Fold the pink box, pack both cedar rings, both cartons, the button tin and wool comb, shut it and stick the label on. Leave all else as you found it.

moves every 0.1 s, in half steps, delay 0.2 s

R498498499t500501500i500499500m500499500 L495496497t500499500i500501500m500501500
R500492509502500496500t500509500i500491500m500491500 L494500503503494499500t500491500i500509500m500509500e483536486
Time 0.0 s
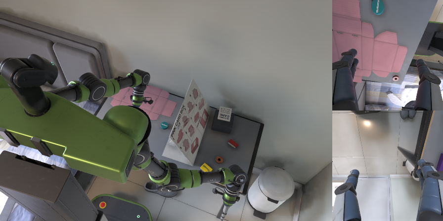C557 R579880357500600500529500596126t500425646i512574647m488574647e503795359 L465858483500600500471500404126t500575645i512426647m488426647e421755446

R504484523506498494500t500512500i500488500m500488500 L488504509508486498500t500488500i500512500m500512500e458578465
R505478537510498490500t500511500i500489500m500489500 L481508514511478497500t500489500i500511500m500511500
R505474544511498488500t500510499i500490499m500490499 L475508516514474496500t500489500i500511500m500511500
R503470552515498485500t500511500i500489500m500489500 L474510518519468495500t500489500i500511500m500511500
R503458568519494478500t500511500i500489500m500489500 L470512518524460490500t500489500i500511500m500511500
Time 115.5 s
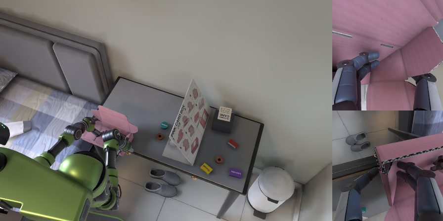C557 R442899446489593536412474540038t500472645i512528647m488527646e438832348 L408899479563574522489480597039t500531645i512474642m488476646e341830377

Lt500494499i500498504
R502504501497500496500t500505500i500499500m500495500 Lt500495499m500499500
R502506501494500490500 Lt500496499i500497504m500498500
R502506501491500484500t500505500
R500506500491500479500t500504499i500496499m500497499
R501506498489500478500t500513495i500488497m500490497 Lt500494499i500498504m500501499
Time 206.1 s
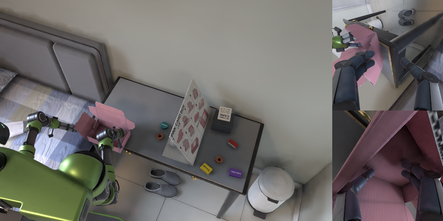C557 R426900463477592532412495453059t500462646i512537646m488538647e436830353 L362894474582557504448572545058t500538645i512463647m488464647e329829383

L544482511469534494500m500498500
Rt500499501 L558476518476516498500
L567474523487496502500
L554480518495488504500
R499522490 L533488511
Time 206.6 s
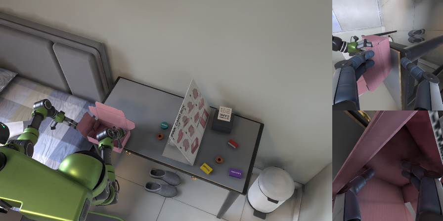C557 R426900463477592531412494453059t500461645i512537646m488538647e436830353 L370890475581549469463585538058t500538645i512463647m488463646e331819404

hold
Ri500505502
L502498501500498500500
Rt500498501 Lm500498501
hold
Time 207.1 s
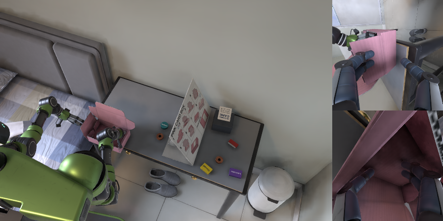C557 R426900463477592531412495453059t500461645i512537646m488538647e436830353 L376888478582550472460585534058t500538645i512463647m488463646e333819405

hold
Ri500506501
L506500497501496503500
L523498488504482505500
L539494478507470508500m500499500
Ri500507501 L552492472510460510500
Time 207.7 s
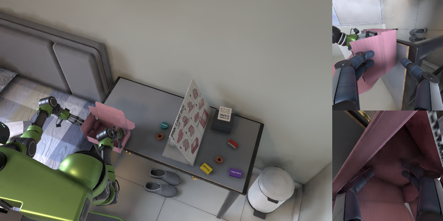C557 R426900463477592531412494453059t500461646i512537647m488538647e436830353 L376888478582550473460585534058t500538645i512463647m488463647e333819404

L559494468510458510500m500499499
L563502464511460509500m500500499
L563510464510468510500m500501500
L560516469509480516500i500497501m500501500
L552520476511492526500i500496501
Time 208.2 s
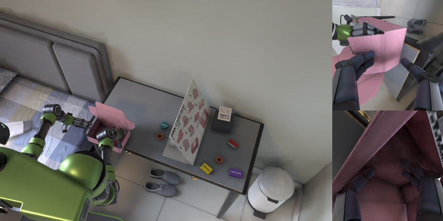C557 R426900463477592531412494453059t500461646i512537647m488538647e436830353 L385887473582557496446580528057t500538645i512466646m488462647e336827387

Ri500508501 L538520485512498536500i500497501
L525514491514502542500i500498500
L518512492514504544500
Rt500497500 L515510494513504539500
L512508495508502527500i500501500
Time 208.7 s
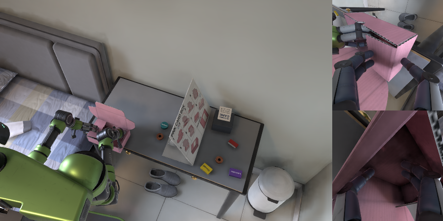C557 R426900463478592532412495453059t500461646i512537646m488538647e436830354 L394890469571570508431566528059t500538645i512461647m488462647e339829379

Li500502500
Rt500497501i500509502
Lt500498500m500502500
Lt500494500i500504500m500504500
Lm500504500
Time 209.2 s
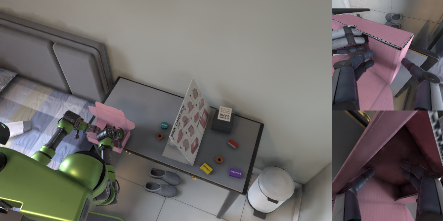C557 R426900463477592531412494453059t500461645i512537646m488538647e436830354 L396891469557581511421551533060t500539645i512461647m488462647e341829379

L503512499504502514500
Ri500510501 L504524497510502528500t500494499
L506532497511502538500
L504536497510502540500t500497500
L501530498507502533500i500502500
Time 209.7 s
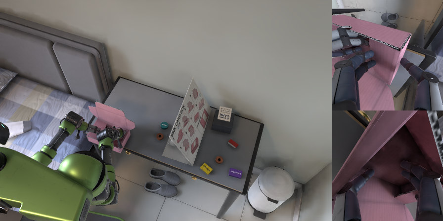C557 R426900463477592531412494453059t500461645i512537647m488538647e436830354 L395892469552584513418546534055t500536645i512462647m488466647e342829379

Rt500496501i500510501 L496524500503502527500t500495500i500505500m500504500
L494518503504502523500
Ri500510501 L491516504501502523500t500495499i500506499m500504499
L491512504501502523500t500496499i500506499m500504499
L491508504498502524500t500496500m500504500
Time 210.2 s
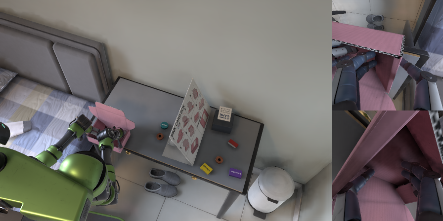C557 R427900463477592531412494453059t500462646i512538647m488538647e436830354 L395898469531593517410523537046t500531645i512466646m488469647e347828381

Rt500495501 L491504504496502520500t500497500i500504500m500504500
L491502504496502516500t500497500i500504500
Lt500497500i500505500m500504500
Ri500510501
Rt500494501 Lt500498500i500505500m500505499
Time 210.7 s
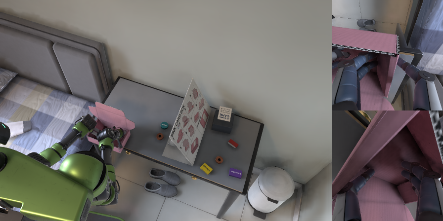C557 R427900463477592532412494453059t500462646i512538647m488538647e436830354 L393899470518597515408511538038t500526644i512470646m488472646e351826385

Lt500498500i500505500m500505499
Lt500497500i500506499m500506499
Rt500494500 L494498499t500496499i500506499m500506499
L492498498t500495499i500507499m500507499
Lt500495499i500507499m500507499
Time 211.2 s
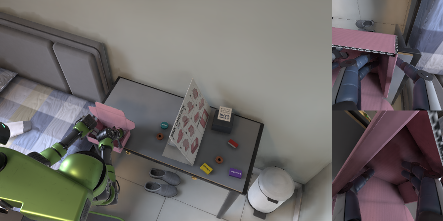C557 R426900463477592532412495453059t500462646i512538647m488538647e436830353 L393900470517597515408510538032t500523644i512473647m488475646e351825385

Lt500495499i500508498m500508498
Rt500494501 Lt500494499i500508498m500508498
Lt500494499i500509498m500509498
Lt500493498i500509498m500509498
Lt500492497i500509497m500510497
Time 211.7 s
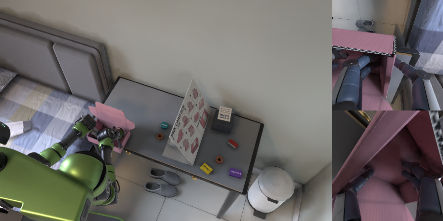C557 R426900463477592531412494453060t500461645i512538647m488538647e436830353 L392899470517597515408510538021t500517643i512478646m488479646e351826385

Lt500491497i500510497m500511497
L498498499501500498500t500490496i500511497
L499496497501498489500t500489496m500512496
Rt500493501 L502492496503498479500t500488496i500512497m500513496
L502492496499498472500t500487495i500512496m500513496
L498490499497500473500
L497492501493500476500t500484493i500512496m500513495
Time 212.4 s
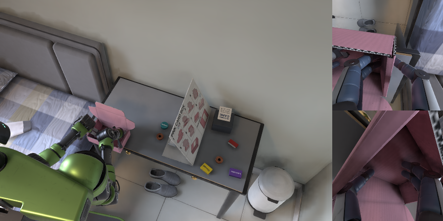C557 R426900463477592531412494453060t500461645i512538647m488538647e436831353 L392899469521596516408514538019t500517644i512480646m488481646e349827384

L496490503494500478500t500483493i500512496m500514495
L495490504495500481500t500482492i500513496
L494490503495500484500t500481492m500515495
L494492503i500514495m500517494
R500524491 Lt500480491i500516494m500518493
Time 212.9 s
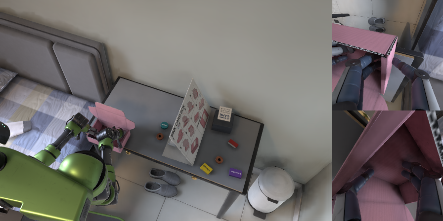C557 R426900463477592531412494453060t500461645i512539646m488538647e436831353 L392898469536592513412530537017t500516644i512482646m488482646e345828382

Lt500480490m500519492
R500524491 Lt500479490i500516494m500519492
R500522491i500508501
Lt500478489i500515494m500519492
hold
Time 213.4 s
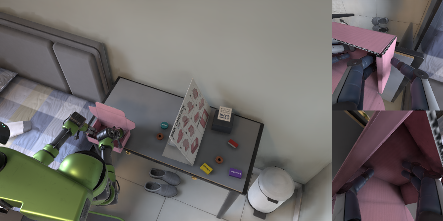C557 R426900463477592531412494453060t500461645i512539646m488538647e436830353 L391898470540591511413534536011t500514643i512485646m488485646e344828382

Lt500477488i500514494m500519492
hold
hold
L503498499t500481491i500508497m500515494
L504500497t500485493i500505498m500512495
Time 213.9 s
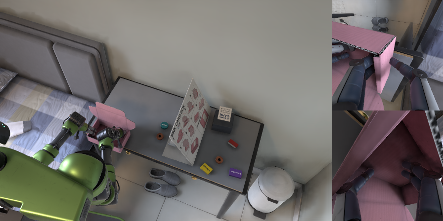C557 R426900463477592531412494453060t500461645i512539646m488538647e436831353 L391898470540591511413534536004t500511643i512491644m488489645e344828382

Ri500507502 L504500497502500505500t500488495i500503499m500510496
L506502497504500509500t500489496i500502500m500508497
L506502497506500515500t500490496i500501500m500507497
L506504497507500516500t500491497i500499500m500505498
L506504497506500515500
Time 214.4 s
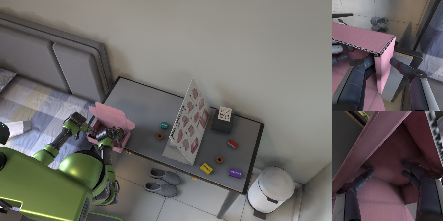C557 R426900463477592531412494453060t500461646i512539647m488538647e436831353 L391898470539591512413533536005t500512643i512490645m488489646e345828382

Ri500508501 L505506498t500492497m500504498
L504506497502500505500i500503499
Lt500493497m500503499
Li500502499
Rt500495501
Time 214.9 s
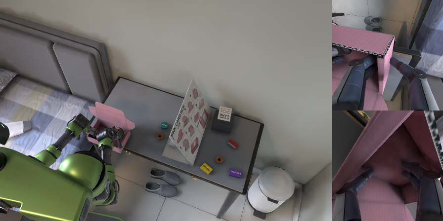C557 R426900463477592531412494453061t500460646i512538647m488538647e436830353 L391899470531594515410523537006t500512644i512489645m488489645e346828382

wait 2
R508516502 L511502509m500503499
R516510516i500507500 L521502521
R530508537 L534500542t500494498
R539510554 L542502555t500493498
R544510565t500498500m500499500 L547500565
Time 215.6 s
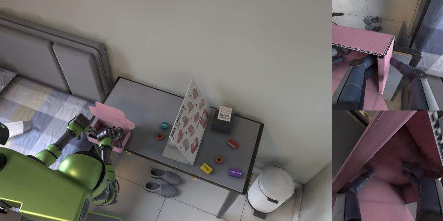C557 R427900463477592531412494453061t500461646i512541647m488538647e436830354 L392899471530594516410523538006t500512643i512489645m488488646e347827383

R546510566t500507499i500494500m500495500 L546502566m500504499
R539510558t500515498i500488499m500490499 L542500557500498500500
R531510547498498504500t500519496i500484498m500487497 L534502546t500493497
R521510528t500512498m500492499 L522502526
Rt500501500i500489500m500500501 Li500503500m500506498
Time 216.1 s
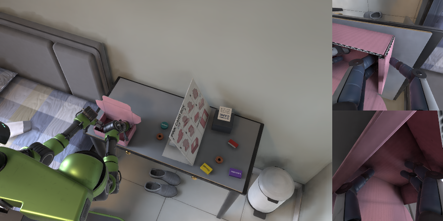C557 R435900475478593531412494453057t500464645i512543647m488534647e437827366 L400899483530594516410523537006t500511644i512489645m488488646e356819397

Rt500488503i500496502m500508502 L502500501
Rt500484503i500500502m500511501 Li500503499
Rt500483502 Lm500507498
Rt500484502 Lt500496499i500501500m500505499
Rt500486501i500501500 Lt500497499i500501500m500503499
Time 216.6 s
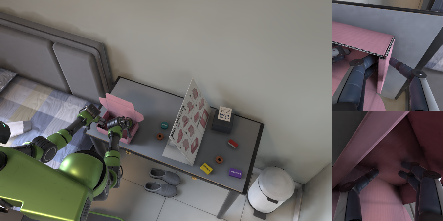C557 R438901479476592530412492452047t500470644i512537647m488533647e438825371 L403899487530594516410523537005t500510643i512489645m488487646e359816401

Rt500487501 Lt500499500m500501500
Lt500501500i500499500m500499500
Lt500502500i500498500m500498500
Ri500501500 Lt500504500i500497500m500497500
Lt500505500i500496500m500496500
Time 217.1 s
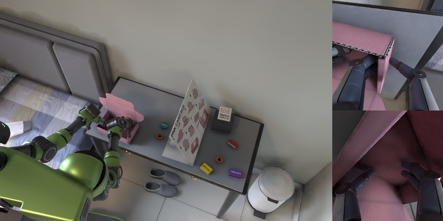C557 R438900479477592531412494452060t500460645i512537647m488538646e438825371 L403899487530594516410523537008t500511644i512487646m488485647e359816401

Ri500501500 Lt500514501i500487500m500487499
Lt500513502i500488501m500489500
Rt500495500 Lt500511501i500490501
hold
Rt500497500
